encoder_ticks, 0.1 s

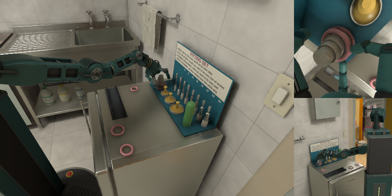R joints -63 60 33 -34 -42 -140, 457 597 38, 26 19 -95, -75 -57 -32, 73, tips 0 -80 149, 23 13 135, -25 14 137. Torso joints 613. Base. Camera 600 -256 588, -19 77 -61, 97 25 2
1334,2730,2421,1663,1575,459,73,0,-80,149,23,13,135,-25,14,137,613,0,0,2048

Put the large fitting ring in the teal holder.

1335,2731,2417,1662,1577,461,67,0,-74,152,21,14,134,-23,14,136,613,0,0,2048
